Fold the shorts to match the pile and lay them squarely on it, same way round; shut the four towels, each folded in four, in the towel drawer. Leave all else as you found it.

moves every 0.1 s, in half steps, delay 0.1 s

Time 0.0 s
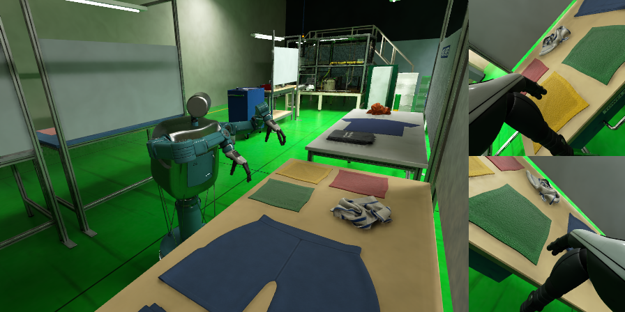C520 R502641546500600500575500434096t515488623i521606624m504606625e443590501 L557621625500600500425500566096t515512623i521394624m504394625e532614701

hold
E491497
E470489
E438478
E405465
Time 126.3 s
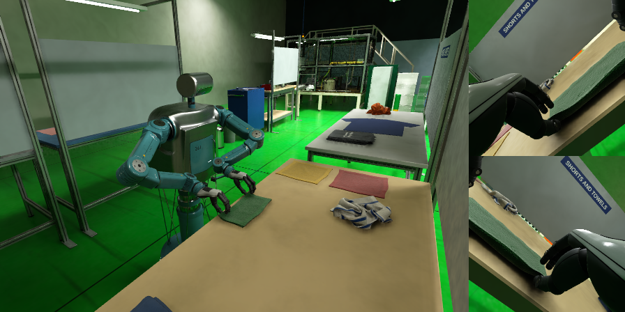C520 R483658492547582467567443453023t515528624i521566625m504566625e399600473 L513658534547582467433557547024t515473624i521434625m504434625e528609604

R485460506506500510500t500491500 L489462511506500509500
R492458507509500512500 L495458509509500512500
R505458507510500513500e497466493 L507456508510500515500
R515468505510500513500 L516460509511500517500
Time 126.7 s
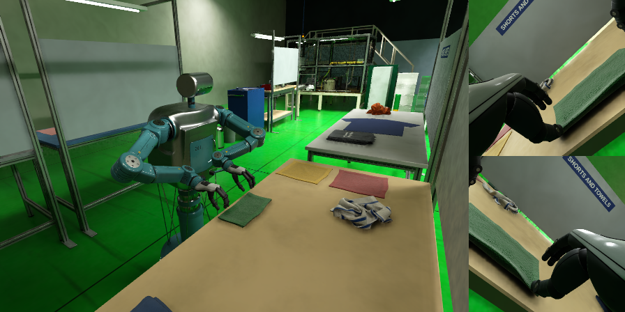C520 R480651494542586471570449450042t515519624i521576625m504576625e395595472 L510651536542586470430551549042t515482624i521425625m504424625e530606605

R514482503 L515476505508500510500
R504494500503500503500 L505492502503500503500
hold
R500500500
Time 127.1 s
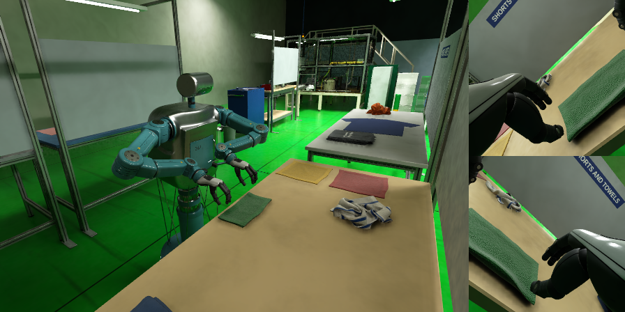C520 R482647495536590475573456448043t515518624i521576625m504576625e396591471 L512646538535590475426543552043t515482624i521424625m504424625e533603608

R503500501 L504500500
R518498502501500504500 L519498503503500503500e511486511
R535496501506498509500 L537496507506498509500e524480527
R553492503507498512500 L557492514507498512500e531476546
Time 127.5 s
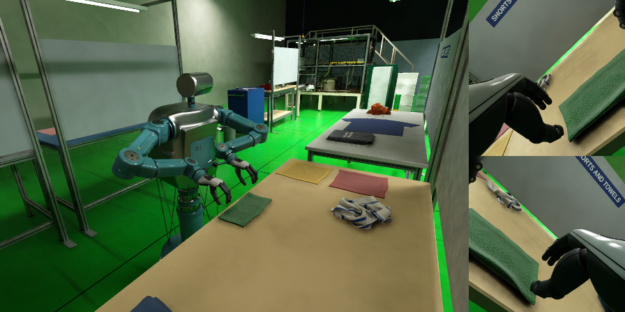C520 R484647495535591476574458448043t515518624i521576625m504576625e400590471 L515645538534591476425541553043t515482624i521424625m504424625e536600611

R564490505509498516500 L569492518510500513500e536474559
R571488506511500517500 L578488518510500515500e534470564
R576488506511500517500 L583490519511498517500e530472564
R578486506511498517500 L585490520511498517500e524472561
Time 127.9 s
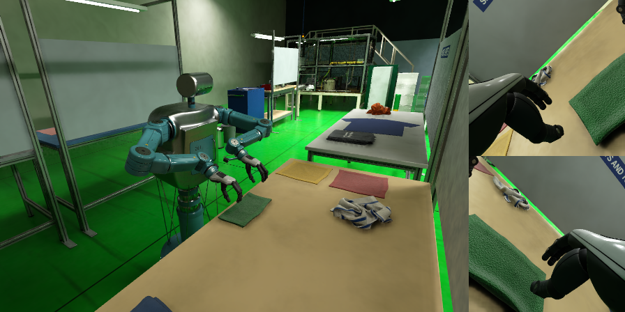C520 R496645496526595482578469446043t515518624i521576625m504576625e411587470 L527644542525595482422531554043t515482624i521424625m504424625e541596620

R577488504511498517500 L584490521511498517500
R575488505513498516500 L584488521511498517500
R575488505513498516500 L583490519511498517500
R573488505511498517500e570478524 L580490518511500517500
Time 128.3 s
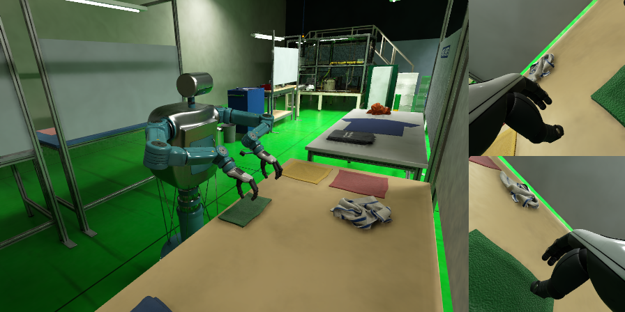C520 R512643497513599490582484445043t515518624i521576625m504576625e427583473 L544642546513599491418516555043t515482624i521424625m504424625e545591632

R569490505510500515500e567480527 L574492518510500515500
R556490506509500512500 L562492514509498512500
R540494503507498508500 L546494512507498508500
R522496500 L524498506504500505500
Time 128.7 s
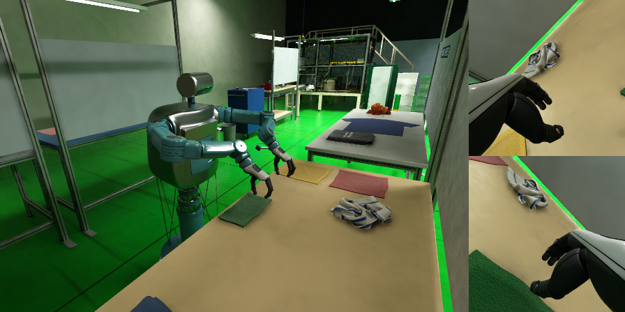C520 R525641499502600498583497445043t515518624i521576625m504576625e440579478 L560640550502600498416502555043t515482624i521424625m504424625e546587638

R508498499501500502500
hold
hold
L500500500
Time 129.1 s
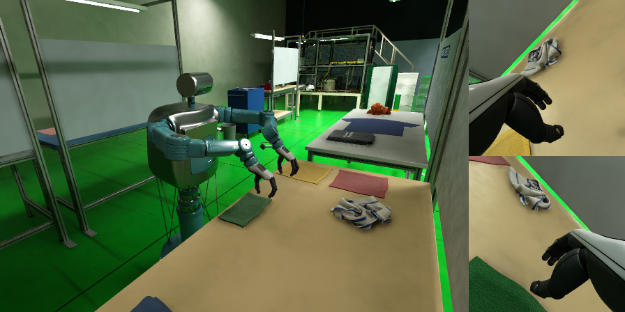C520 R528640499500600500584500445043t515518624i521576625m504576625e443579480 L563640551500600500416500555043t515482624i521424625m504424625e547586638

B500505500
B500513500
B500523499
R501500504 B500533499
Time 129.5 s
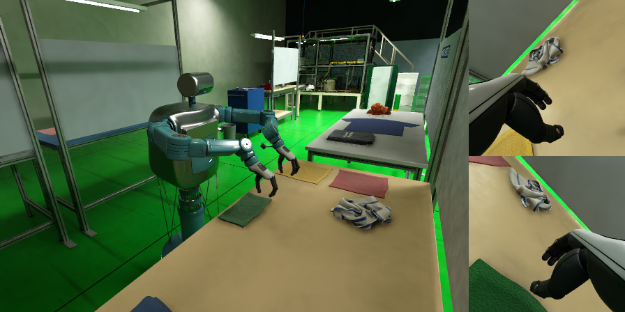C520 R530640502500600500584500445043t515518624i521576625m504576625e444579482 L564640554500600500416500555043t515482624i521424625m504424625e548586640

B499541498
B499549498
R501500502 B499555498
B500560498
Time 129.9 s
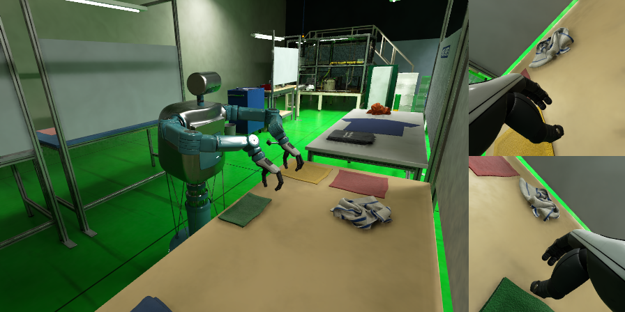C520 R540640517500600500583500445043t515518624i521576625m504576625e453579496 L574640569500600500417500555043t515482624i521424625m504424625e557586654

B500564498
B499567497
B499568497
B499568497
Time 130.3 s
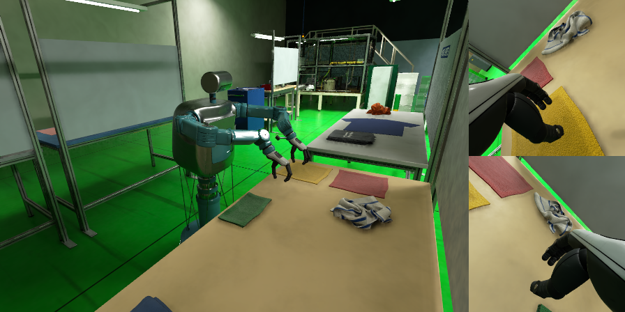C520 R555640540500600500583500444043t515518624i521576625m504576625e467579519 L590640592500600500417500556043t515482624i521424625m504424625e573586676

B500567498
B500565498
B499561498
B499555498
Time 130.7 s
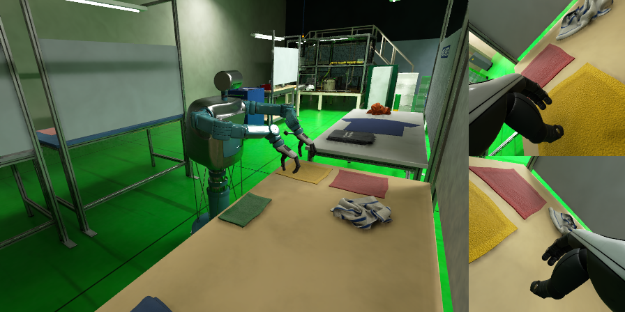C520 R570640564500600500583500444043t515518624i521576625m504576625e482579543 L606640615500600500418500557043t515482624i521424625m504424625e589586700

B499549498
B500542498
B500534499
B500524499
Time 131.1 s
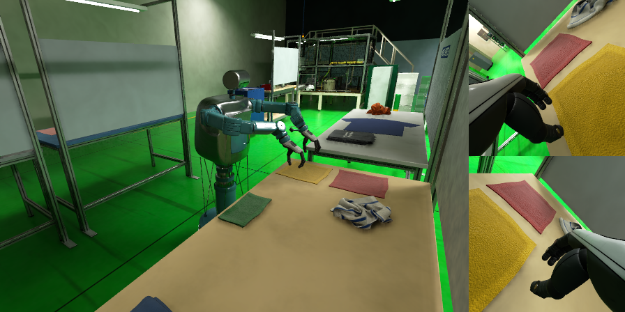C520 R581640580500600500582500443043t515518624i521576625m504576625e494579561 L617640631500600500418500557043t515482624i521424625m504424625e602586717

B500515499
hold
hold
hold
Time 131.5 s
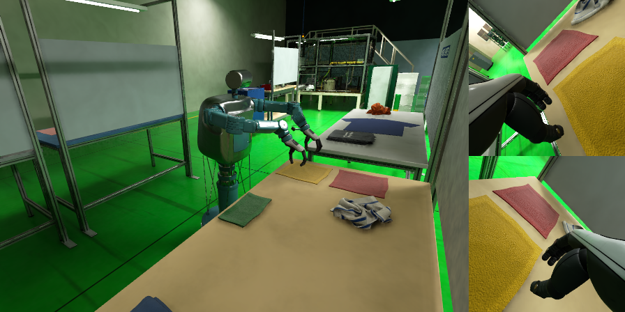C520 R584640585500600500582500443043t515518624i521576625m504576625e498579568 L620640636500600500418500557043t515482624i521424625m504424625e606586723

hold
hold
R503514507500502500500 L499514492500502500500
R506530513500504500500 L497530484500504500500
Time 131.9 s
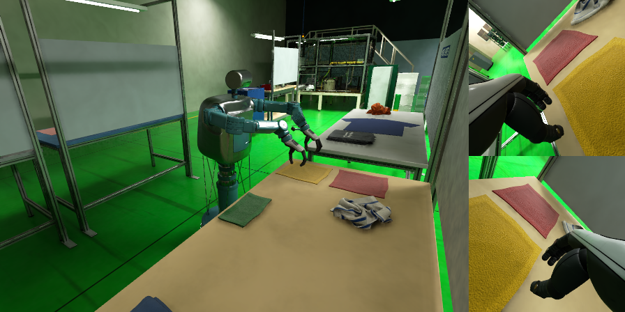C520 R584640584500600500582500443043t515518624i521576625m504576625e498579567 L619640635500600500418500557043t515482624i521424625m504424625e606586723

R507546517500506500500 L496546480500506500500
R509554516500506500500 L498554479500506500500
R508558514500506500500 L497558482500506500500
R508556509 L496556486
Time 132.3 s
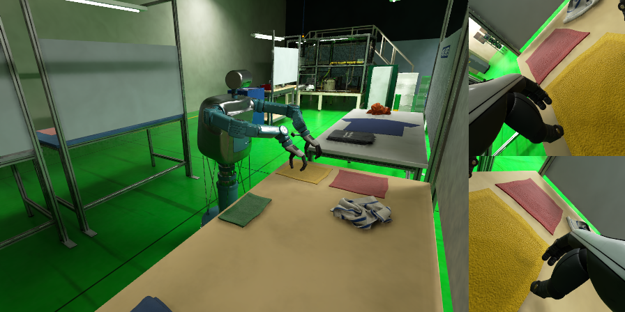C520 R585650588500600500580500440043t515518624i521576625m504576625e501584569 L619650631500600500420499561043t515482624i521424625m504424625e605591719

R507548506e514522512 L498550490
R505540502 L499540494
R503522501 L499522498
R501508502
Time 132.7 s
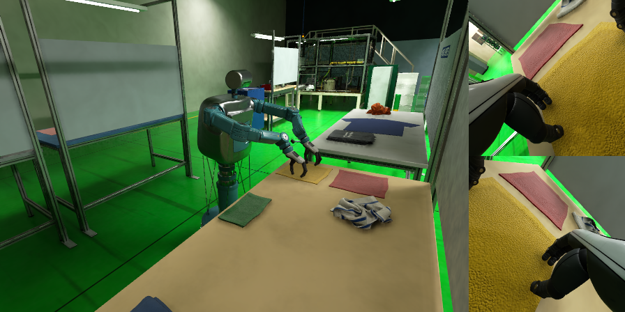C520 R587660589499600500579500439043t515518624i521576625m504576625e504590572 L618660629500600501421499561043t515482624i521424625m504424625e603597717

L500500500
R500500500
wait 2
R499500498
hold
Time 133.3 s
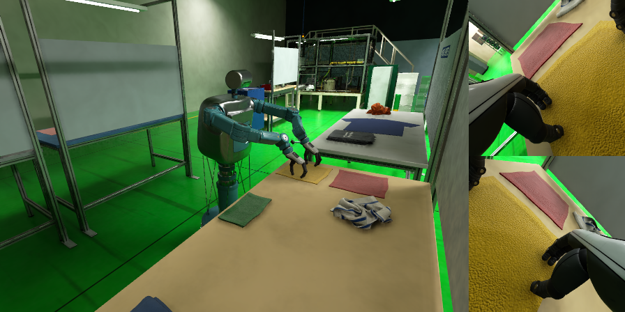C520 R587660589500600500579500439043t515518624i521576625m504576625e504590572 L618660629500600500421500561043t515482624i521424625m504424625e603597716

hold
R500500500500502500500
hold
hold
L500502500500502500500
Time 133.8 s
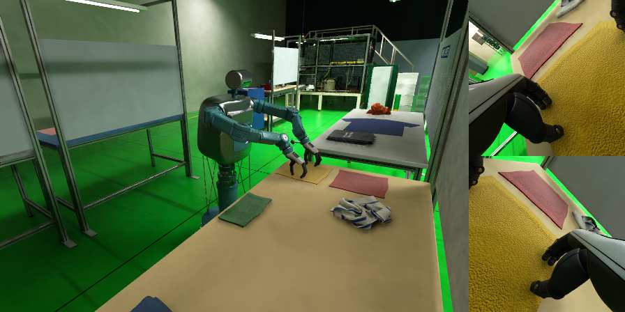C520 R587660589500600500578500438043t515518624i521576625m504576625e504590572 L618660629500600500421500561043t515482624i521424625m504424625e603597716

R500504500 L500504500
R500506500 L500508500
R500508500 L497510499
R500508500 L497510499
